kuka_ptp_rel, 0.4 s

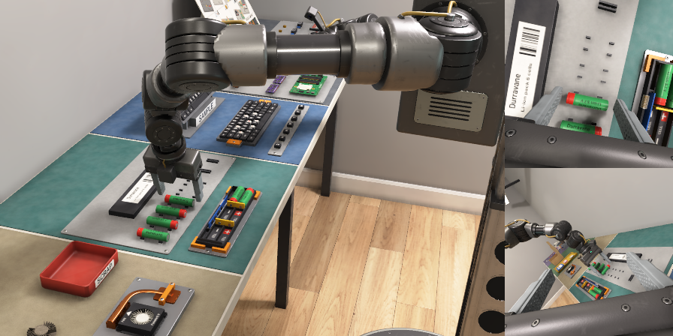R joints 12 45 -19 139 -32 -13 -95, 441 -122 256, 52 85 -7, 77 -51 -39, 110. L joints 93 28 -126 86 -38 13 -115, 573 187 31, 2 -32 -95, -100 -5 -1, 79. Torso joints 748. Camera 25 1271 745, 29 -83 -48, -94 -34 2

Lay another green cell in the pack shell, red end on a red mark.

L: PTP_REL {A1 -0.13, A2 -0.09, A3 -0.02, A4 -0.22, A5 0.05, A6 0.11, A7 -0.14}
L: GRIP(54.1)
